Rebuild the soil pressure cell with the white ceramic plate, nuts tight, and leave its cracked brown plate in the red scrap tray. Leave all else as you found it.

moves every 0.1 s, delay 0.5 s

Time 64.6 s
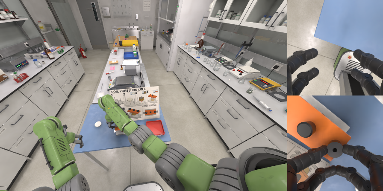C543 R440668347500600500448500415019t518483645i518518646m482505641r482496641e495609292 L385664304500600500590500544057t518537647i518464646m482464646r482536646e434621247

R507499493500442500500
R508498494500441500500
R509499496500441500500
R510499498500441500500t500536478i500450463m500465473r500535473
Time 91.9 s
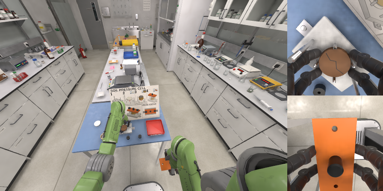C543 R538670283500600500513500401053t518466646i518535646m482535646r482466646e550632212 L456680347500600500562500579037t518527646i518474645m482474645r482527645e449628270

Lt498468485i500547473m500547473r500453473
Lt498470486i500545475m500545475r500454475
L500498499t498471487i500543477m500543477r500456477
L500490499t498472488i500543478m500542478r500457478
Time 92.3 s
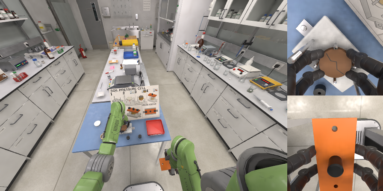C543 R538670283500600500513500401053t518466646i518535646m482535646r482466646e550632212 L456680346500600500562500579033t520524644i518475645m482475645r482526645e449628270

L500479499i501542478
L500471499
L501467499t498472488i501542479m501541479r501458478
L508461499i501541479m501541479r501458478
L518458500i501541479m501541479r501458478
L536470501i501542479m501541479r501458479
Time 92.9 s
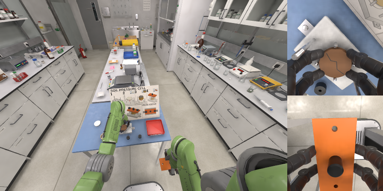C543 R538670283500600500513500401053t518466646i518535646m482535646r482466646e550632211 L456676346500600500562500579034t520525645i518475645m482475645r482526645e449627270

L552486502i501542479m501541479r501458479e520486510
L560495502e524491510
L561497502e526494511
Re500497499 L561499501e527495512
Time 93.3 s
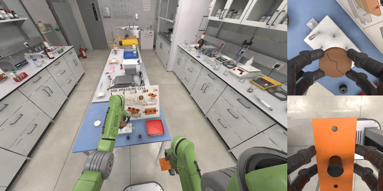C543 R538670283500600500513500401053t518466646i518535646m482535646r482466646e550632212 L459660346500600501562500579034t520525645i518475645m482475645r482526645e451619273

L560499501i501541479m501541480r501458479
L560500501i501541479m501541480r501458479
L559503501i501541479m501541479r501458479
L552514502i501541479m501541479r501459479
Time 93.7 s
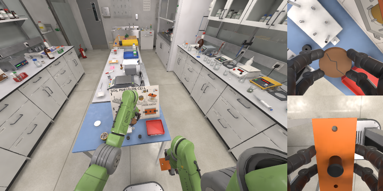C543 R538670283500600500513500401053t518466646i518535646m482535646r482466646e550632212 L483656348499600500562501579034t520525645i518475645m482475645r482526645e461615277

L541527501i501541479m501541479r501459479
L524531500i502541479m502541479r502459479
L508527499i502541479m502541479r502459479
L500516499i502541479m502541479r502459479
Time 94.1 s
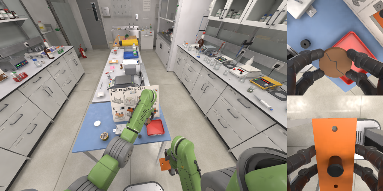C543 R538670283500600500513500401053t518466646i518535646m482535646r482466646e550631211 L513658349499600499562501579034t520525645i518475645m482475645r482526645e474611283

Li502541479m502541479r502459479
Li502541479m502541479r502459479
Li502541479m502541479r502459479
Li502541479m502541479r502459479
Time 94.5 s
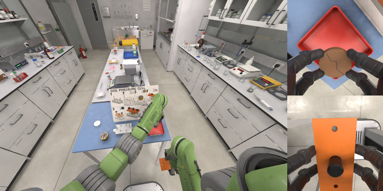C543 R537670283500600500513500401053t518466646i518535646m482535646r482466646e549631211 L522670349499600499562501579034t520525645i518475645m482475645r482526645e480613285

Li502541479m502541479r502459479
L498499500t498473488i502541479m502541479r502459479
Li502541479m502541479r502459479
Li502541479m502541479r502458479
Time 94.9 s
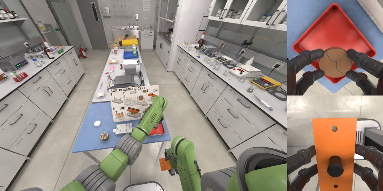C543 R538670283500600500513500401053t518466646i518535646m482535646r482466646e550631211 L522670349500600500562500579034t520525645i518475645m482475645r482526645e480614284

Lt498472488i502542478m502541478r502458478
Li502542478m502542478r502458478
Li502542478m502542478r502458478
L499507499i502542478m502542478r502458478
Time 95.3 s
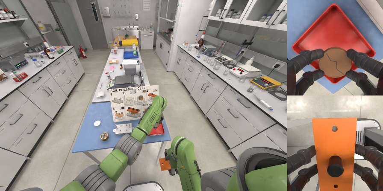C543 R538670283500600500513500401053t518466646i518535646m482535646r482466646e549631211 L521670349500600500562500579034t520525645i518475645m482475645r482526645e480614284

L499522499i502542479m502541479r502458478
L499527499i502542479m502541479r502458478
L499522499i502541479m502541479r502458478
L499515499i503541479m503541479r503458478
Rt501531490i499455481m499454480r499545480 L499513499i503541479m503541479r503458478
Ri499455481m499454480r499545480 L499509499i503541479m503541479r503458478
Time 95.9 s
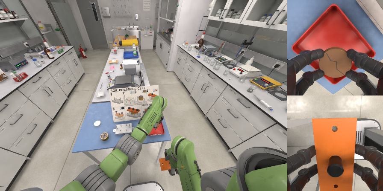C543 R538670283500600500513500401053t518466646i518535646m482535646r482466646e549631211 L521673349500600500562500579034t519525645i518475645m482475645r482526645e480615285

Ri499455481m499454480r499545480 Li503541479m503541479r503458478
Ri499454481m499454480r499545480 L499500499i503541479m503541479r503458479
Ri499455481m499454480r499545480 Li503541479m503541479r503458479
Ri499455481m499454480r499545480 Li503541479m503541479r503458479
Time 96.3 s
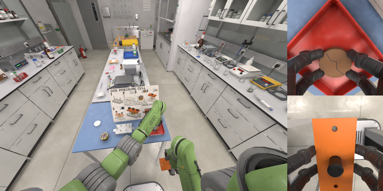C543 R538670283500600500513500401053t518466646i518535646m482535646r482466646e549631211 L521683349500600500562500579034t519525645i518475645m482475645r482526645e480617284

Ri499455481m499454480r499545480 Lt499485495i502523492m502523492r502477492
Ri499455481m499454480r499545480 Lt500499500i500501500m500501500r500499500
Ri499455481m499454480r499545480 L499499499t500501500i500499500m500499500r500501500
Ri499455481m499454480r499545480 Lt500501500i500499500m500499500r500501500
Ri499455481m499454480r499545480 Lt500501500i500499500m500499500r500501500
Ri499455481m499454480r499545480 L499499499t500502500i500499500m500498500r500502500
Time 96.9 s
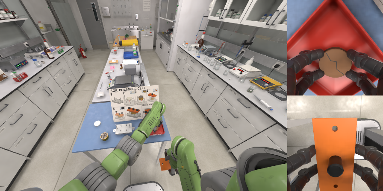C543 R538670283500600500513500401053t519466646i518535646m482535646r482466646e549631211 L522684350500600500562500579036t520526645i518474645m482474645r482527645e480617284

Ri499455481m499454480r499545480 L499491499t499507500i500493500m500493500r500507500
Ri499455481m499454480r499545480 L499477499t499509501i500492501m500491501r500508501
Ri499455481m499454480r499545480 L496461499t499506501m500494501r500506501
Ri499455481m499454480r499545480 L491449499t499502501i500498501r500502501
L476453501
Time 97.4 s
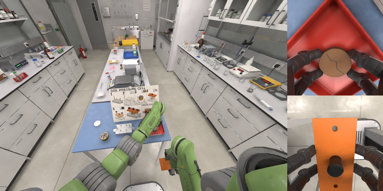C543 R538670283500600500513500401053t519466646i518535646m482535646r482466646e549631211 L521684349500600500562500579041t520529645i518471646m482471646r482529646e480617284

L455468503
L440484504
L435494504
L433499504
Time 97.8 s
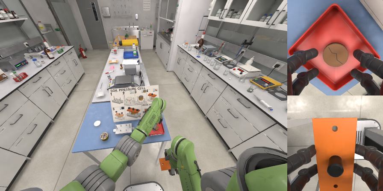C543 R538670283500600500513500401053t519466646i518535646m482535646r482466646e549631211 L520669349500600501562499579056t519536646i518464647m482464647r482536647e479615284

L433500504
L433500504
L433499504
L434499505
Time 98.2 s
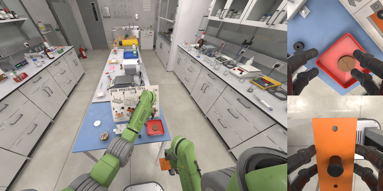C543 R538670283500600500513500401053t519466646i518535646m482535646r482466646e550631211 L497660351501600501562499579056t518536647i518465647m482464647r482536647e467616282

L434500505
L433501504
L434500504
L435499504
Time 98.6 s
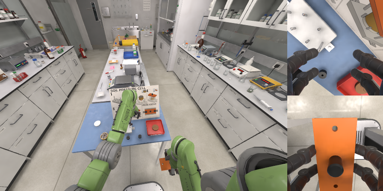C543 R538670283500600500513500401053t519466646i518535646m482535646r482466646e550631211 L465660354501600500562499579055t518536647i518465647m482464647r482536647e455617280

L435499504
L435499504
L435499504
L439508504
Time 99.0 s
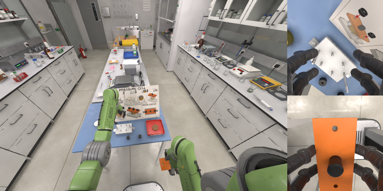C543 R538670283500600500513500401053t519466646i518535646m482535646r482466646e550631211 L440660356501600500562500579055t518536647i518465647m482464647r482536647e444616281

L447523504
L463532502
L484533500
L497524499
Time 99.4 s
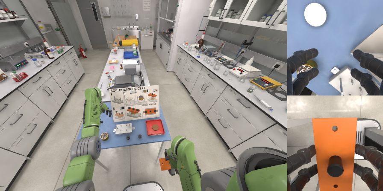C543 R538670283500600500513500401053t519466646i518535646m482535646r482466646e550631211 L408661358501600500562500579055t518536647i518465647m482464647r482536647e432612285

L502510499
hold
hold
hold
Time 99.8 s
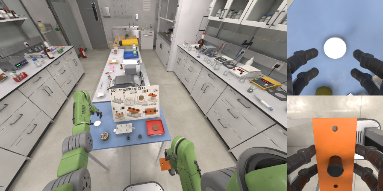C543 R538670283500600500513500401053t519466646i518535646m482535646r482466646e550631211 L395673359501600499562500579055t518536647i518465647m482464647r482536647e424613288

L500500500
L500501500
L501508500
L501515499
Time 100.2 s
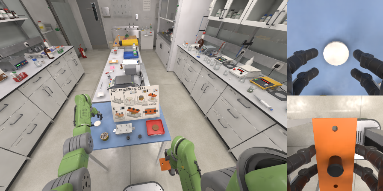C543 R538670283500600500513500401053t519466646i518535646m482535646r482466646e550631211 L395675359500600500562500579055t518536647i518465647m482464647r482536647e424614287

L501519500
L501519500t500497500i500503500m500503500r500497500
L501513500t500492500i500505500m500508500r500495500
L501506499t500495500i500505500m500510500r500495500
Lt500495500i500505500m500505500r500495500
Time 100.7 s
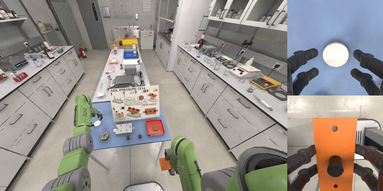C543 R538670283500600500513500401053t519466646i518535646m482535646r482466646e550631211 L395678359500600500562500579055t518536647i518465647m482464647r482536647e424615288

L501502498t500495500i500505500m500505500r500495500
Lt500499500i500505500m500501500r500495500
Lt500499500i500502500m500502500r500498500
Lt500481493i500526491m500528490r500474491
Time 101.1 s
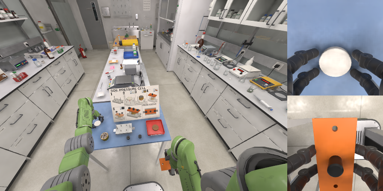C543 R538670283500600500513500401053t519466646i518535646m482535646r482466646e550631211 L395685360500600500562500579048t518531647i518467647m482468647r482533647e424616288

Lt500465484i500546476m500548474r500453476
Lt500461479i500550468m500553466r500448468
Lt499466483i500544475m500546473r500453474
L500500498t499472488i500538482m500540480r500459481
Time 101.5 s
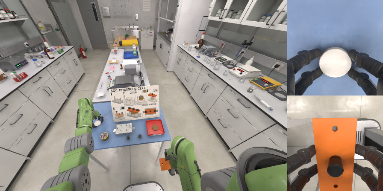C543 R538670283500600500513500401053t519466646i518535646m482535646r482466646e550631211 L395685360500600500562500579041t518529647i518472647m482471647r482530647e424616288

L500496498t498475490i500535484m500537483r500463483
L500488499t498476491i500533485m500535484r500464484
L500469500t498477491i500532486m500534485r500465485
L501453499t499478492r500466486
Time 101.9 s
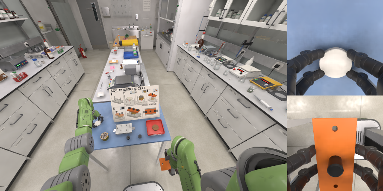C543 R538670283500600500513500401053t519466646i518535646m482535646r482466646e550631211 L395685360500600500562500579033t520524645i518476645m482476645r482527645e424617288

L506444498i501531487m500533486r500467487
L514444496t499479492i501530488m501532487
L531457492i501529488m501531487r501468487
L547475489t498480493i501528489m501530488r501469488
